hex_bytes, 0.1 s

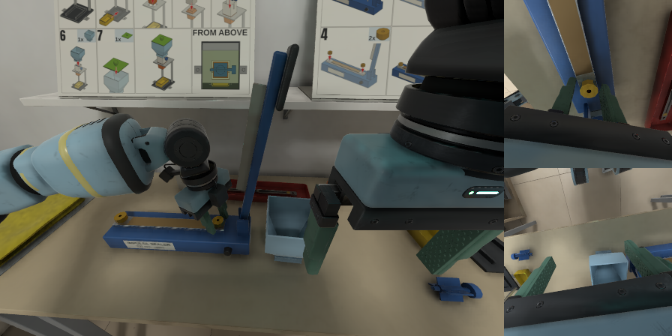R 120 164 90, 0 100 0, -100 0 0, 110. L -83 327 270, 13 99 0, 50 -7 86, 38. Base. Camera 1152, 0 54 84, 100 0 0

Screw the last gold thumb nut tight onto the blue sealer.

8008008008008008000007F67F877E8008008008B4800800800
